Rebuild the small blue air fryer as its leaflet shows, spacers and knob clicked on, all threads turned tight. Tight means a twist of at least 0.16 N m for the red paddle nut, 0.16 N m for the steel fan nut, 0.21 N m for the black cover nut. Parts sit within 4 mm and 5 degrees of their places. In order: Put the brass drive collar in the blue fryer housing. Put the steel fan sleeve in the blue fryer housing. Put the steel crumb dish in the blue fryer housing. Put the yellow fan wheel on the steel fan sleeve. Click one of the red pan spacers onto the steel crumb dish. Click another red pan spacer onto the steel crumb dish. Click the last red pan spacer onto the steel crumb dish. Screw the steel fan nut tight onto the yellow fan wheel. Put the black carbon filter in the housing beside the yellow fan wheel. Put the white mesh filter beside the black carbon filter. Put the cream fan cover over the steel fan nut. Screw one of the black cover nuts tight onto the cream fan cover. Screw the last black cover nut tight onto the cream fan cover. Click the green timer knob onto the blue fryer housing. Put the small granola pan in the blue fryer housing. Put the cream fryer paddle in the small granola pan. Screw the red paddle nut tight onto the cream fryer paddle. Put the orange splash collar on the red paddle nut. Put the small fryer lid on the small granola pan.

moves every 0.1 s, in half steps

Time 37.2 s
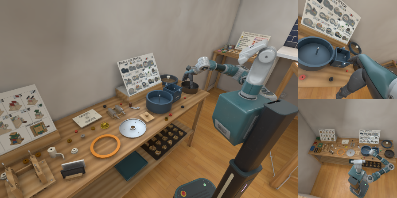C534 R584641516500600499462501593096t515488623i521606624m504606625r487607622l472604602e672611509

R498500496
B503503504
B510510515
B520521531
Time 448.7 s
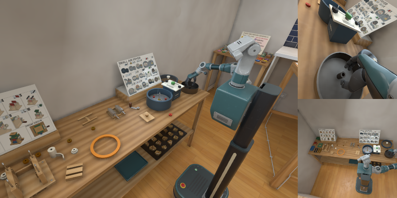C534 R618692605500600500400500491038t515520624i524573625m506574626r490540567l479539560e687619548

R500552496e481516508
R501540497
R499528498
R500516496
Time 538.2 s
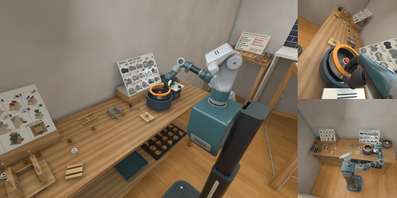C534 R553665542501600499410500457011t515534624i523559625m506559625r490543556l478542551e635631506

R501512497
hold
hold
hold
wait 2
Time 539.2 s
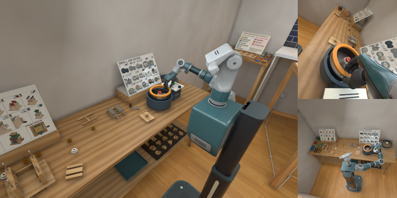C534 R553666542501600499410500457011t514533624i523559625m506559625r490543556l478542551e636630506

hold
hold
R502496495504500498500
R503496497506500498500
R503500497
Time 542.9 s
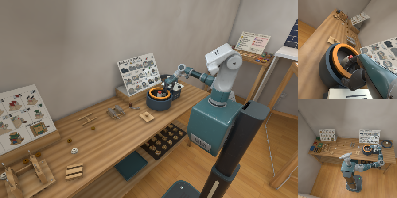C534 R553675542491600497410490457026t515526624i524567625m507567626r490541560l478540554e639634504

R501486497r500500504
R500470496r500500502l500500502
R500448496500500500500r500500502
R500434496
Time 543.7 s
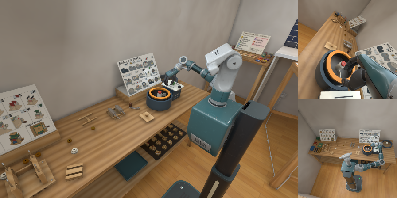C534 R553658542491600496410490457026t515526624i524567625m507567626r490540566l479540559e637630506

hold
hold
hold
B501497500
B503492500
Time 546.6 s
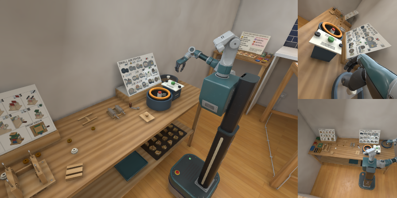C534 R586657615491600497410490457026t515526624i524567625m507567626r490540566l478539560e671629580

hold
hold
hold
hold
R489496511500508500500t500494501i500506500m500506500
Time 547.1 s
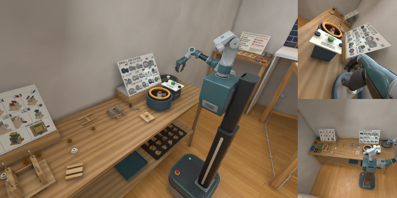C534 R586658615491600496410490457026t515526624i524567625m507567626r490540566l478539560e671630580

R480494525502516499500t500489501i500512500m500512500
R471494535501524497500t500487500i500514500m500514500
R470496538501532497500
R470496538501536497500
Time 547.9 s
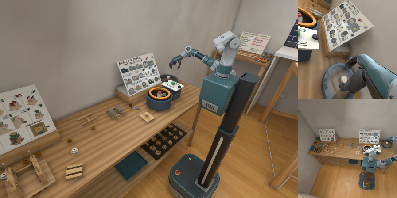C534 R575657631494600500400494499054t515512624i524581625m507582626r490540566l478539560e662629582

R475502529501538497500
R475504529501538497500
R475508529501538497500
R475518529500538496500e474492504
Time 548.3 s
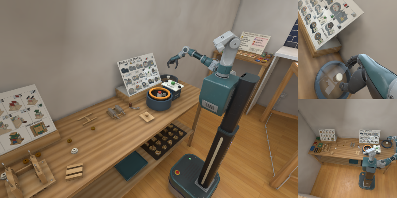C534 R570658638497600501404497527054t515512624i524581625m507582626r490540566l478539560e657628583

R477524529498538496500e471498503
R480536525498538496500e473504502
R482550520499534498500e477512501
R488560513499524498500e483522496
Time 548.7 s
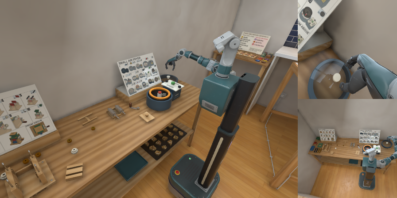C534 R566666644500600500414500552054t515512624i524581625m507582626r490540566l478539560e652628583

R495564504500512500500e490530496
R499556498502506499500e497522497
R501542497
R501520497
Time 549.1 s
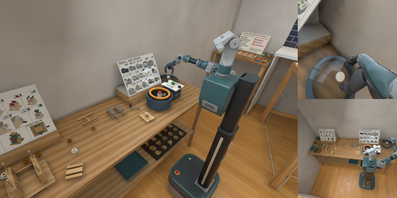C534 R565678645500600500418500557054t515512624i524581625m507582626r490540566l478539560e651633583

R500506496
hold
hold
R504514498
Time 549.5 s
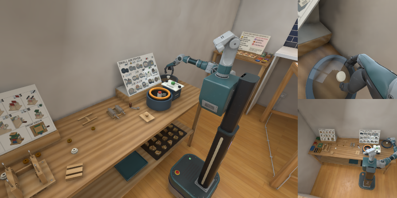C534 R565679645500600500418500557054t515512624i524581625m507582626r490540566l478539560e652633583

R506532500500498500500
R504544498
R501546497
R498538496
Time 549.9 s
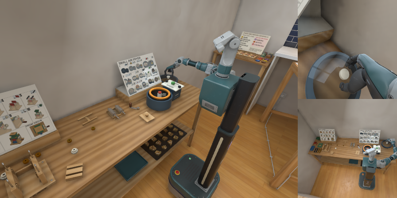C534 R566687645500600500417500556054t515512624i524581625m507582626r490540566l478539560e651636582

R500526496
R501510497501500502500
hold
hold
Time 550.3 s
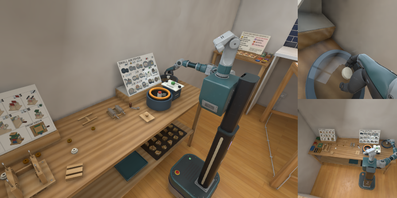C534 R566691645500600500417500556054t515512624i524581625m507582626r490540566l478539560e651638581

hold
Rt500503500i500497500m500497500
Rt500505500i500495500m500494500
Rt500505500i500495500
Rt500505500i500495500m500494500
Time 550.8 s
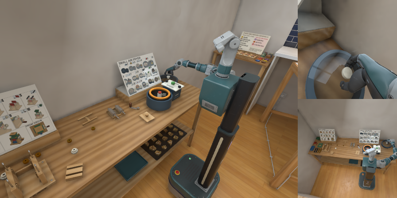C534 R566691645500600500417500556045t515517624i524577626m507576626r490540566l478539560e651638581

Rt500504500i500495500m500494500
Rt500504500i500495500m500494500
Rt500504500i500495500m500494500
Rt500504500i500495500m500494500
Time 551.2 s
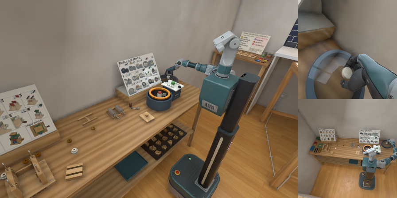C534 R566691645500600500417500556034t515521625i524571626m507570626r490540566l478539560e651638581

Rt500504500i500497500m500497500
Rt500505500i500500499m500500499
Rt500505500i500501500m500501499
Rt500501500i500498500m500497499
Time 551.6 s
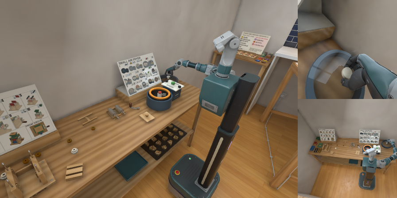C534 R566691645500600500417500556030t515525625i524571625m507569626r490540566l478539560e651638581

Rt500510498i499492499m499491498r500500498l501500499
Rt501520494i498486497m499486496r500500497l501500497
R500494496t502528490i498484495m499484494
R500480496m500486494r500500497
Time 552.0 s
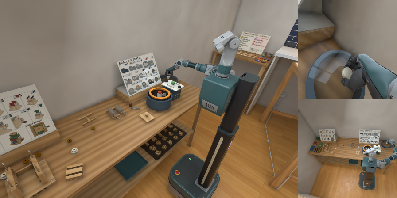C534 R566691645500600499417501556024t515527624i523567625m506565625r490540563l479539557e651638581

R501458497t503527490i498484495m500486494r500500497l501501497
R498426496t503527490i498485496m500487495
R498402496r500500497
R498388496r500500497l500500498
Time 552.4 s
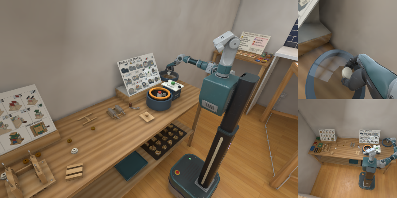C534 R566676645500600500417500556024t515527624i524567625m506564625r490540560l479540554e652634582

R502386495e493452509
R504384494r500501497l500500498
R510386487
R526400468
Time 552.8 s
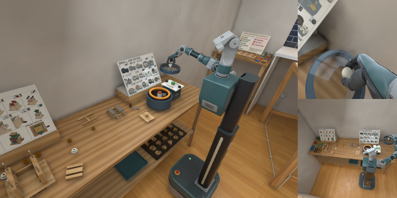C534 R567654644500600500417500556024t515527624i524567625m506564625r490541557l479540552e652625584

R544420450r500501499l500501499
R558452429
R555480413
R530496399499500498500r499501499l500501499
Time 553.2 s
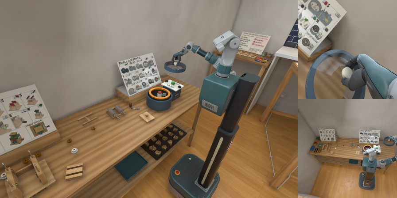C534 R579645629500600501417499556024t515527624i524567625m506564625r490542557l478541551e667622582

R499496392
R475498389e516494496
R461498393
R453496396t500526490i499492497r500501500
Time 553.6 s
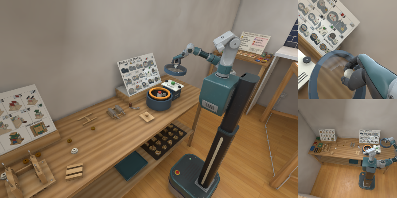C534 R573645607500600501417500556015t519531623i522558623m506564625r490542556l478542551e672621580

R449498396
R448496398t498523491i500498499
R450496397499500498500
R450496397t497522492
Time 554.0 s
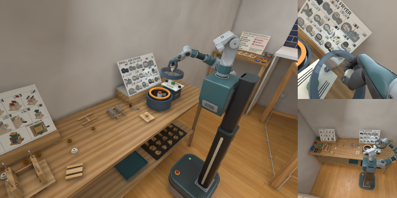C534 R562646586501600500417501556015t518532623i523559623m506564625r490543556l478542550e662623583

R450496397e435494509
R449496400
R449496400
R450496397t496522491
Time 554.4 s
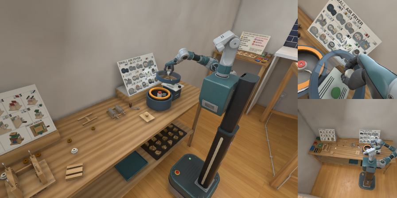C534 R552646566501600500417501556015t518532623i523559623m507565625r490543556l478542550e646622584

R450496397
R450498399499500498500
R450504399e407494484
R452516403e411498478
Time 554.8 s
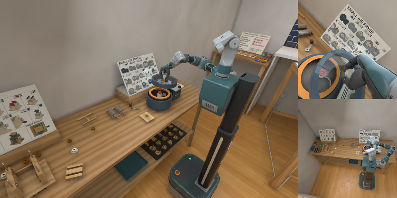C534 R541647545502600500417501556015t517532623i523559623m507565625r490543556l478542550e626621581

R456530412e418510473
R467544436e443522478
R482554460e473530487
R494550481t496521492i500498500e493528494
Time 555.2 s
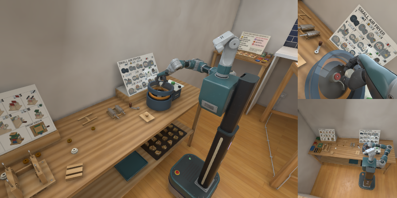C534 R535657533502600500418502557015t517532623i523559623m507565625r490543556l478542550e613625577

R499538492e501524497
R500518496e505510502
hold
R499504498
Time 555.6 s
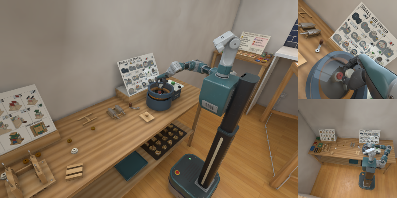C534 R535660533501600500418501557015t516532623i523559624m506565624r490543556l478542550e613627576

hold
hold
R500500496
R500496494
R496494491
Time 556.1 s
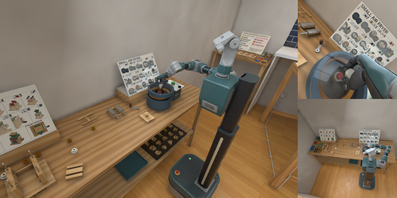C534 R535660533502600500418502557015t516532623i523559624m506565624r490543556l478542550e612627576

R497494486
R497494486
R497496486
hold
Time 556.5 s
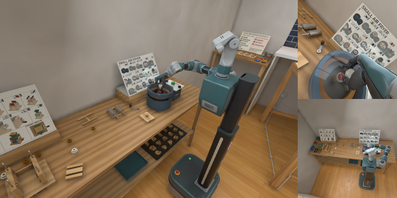C534 R534660531502600500418502557015t515532623i523558623m507565625r490543556l478542550e611627575

hold
Rt497521492i500499500
hold
R498496496
